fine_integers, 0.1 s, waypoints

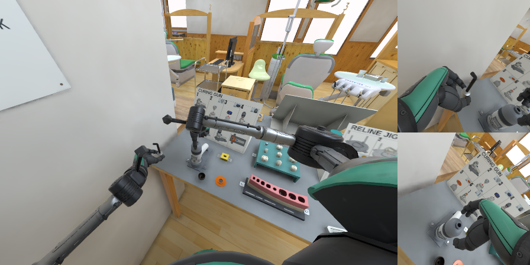R 501 -173 183, 0 0 -100, 87 -49 0, 64, tips 14 8 124, 24 87 126, 7 87 126, -10 40 66, -22 39 60. L 479 1 179, 44 -70 -57, -85 -53 -1, 9, tips 15 -30 124, 15 -65 125, 7 -45 65, -10 -42 58, -22 -41 53. Base. Head -20 40. Camera 86 -29 611, 71 -26 -65, -34 -94 0
50122,-17286,18288,27081,15851,27,6389,1444,779,12432,2408,8666,12552,669,8668,12576,-984,3998,6626,-2155,3914,5962,47913,143,17899,21354,-11900,11302,936,1468,-3044,12434,1498,-6496,12512,660,-4465,6464,-983,-4198,5780,-2150,-4078,5254,0,0,0,-3488,6986

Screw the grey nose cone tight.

48750,-18105,20474,26061,17478,25,6381,1450,748,12432,2405,8685,12552,674,8686,12578,-993,3989,6586,-2092,3955,5915,47948,70,17885,21398,-11831,11313,0,1604,-3647,12317,1601,-5878,12405,651,-4485,6415,-994,-4200,5774,-2107,-4059,5224,11,-10,9,-3485,6986
